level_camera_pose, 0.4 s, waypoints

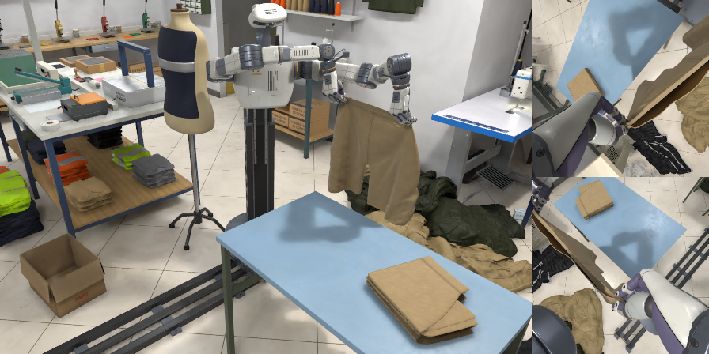R 343 559 1821, 62 73 28, -35 58 -74, 0, tips 16 41 126, 23 54 127, 4 49 125, -13 47 122, -28 49 110. L 550 559 1559, 68 71 18, 57 -67 48, 0, tips 16 -42 124, 22 -53 126, 6 -51 128, -13 -47 122, -28 -49 109. Base. Camera 1725, 0 46 89, 100 0 0
R586640705562573528465558426000t500500500i500500500m500500500r500500500l500500500 L637640640568571518557433548000t500500500i500500500m500500500r500500500l500500500 B500500500

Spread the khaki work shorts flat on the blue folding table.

R586651705561573529466558426000t504539479i495476489m501490495r500501500 L637651639568571518557433548000t504468482i496523489m499514492
